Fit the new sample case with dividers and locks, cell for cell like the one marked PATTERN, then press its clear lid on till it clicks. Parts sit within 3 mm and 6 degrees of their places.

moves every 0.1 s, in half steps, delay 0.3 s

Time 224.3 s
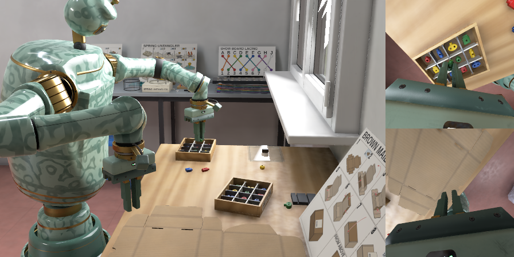C516 R465608473500600500424500435012e400556440 L503625646500600500428500430012e460562702

L475510536500456502500
L485516522500474500500
L494512510500488500500
hold
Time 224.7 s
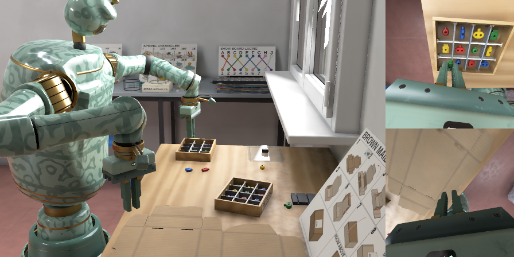C516 R464608473500600500424500435012e400556440 L495625658500600500473500404012e447559710

hold
hold
hold
L500506500
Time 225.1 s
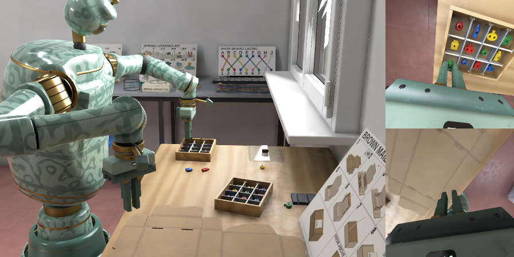C516 R465608473500600500424500435012e400556440 L493627660500600500485500401012e444559711

L502514500
L502526500
L500532500
L500530500
L500522498
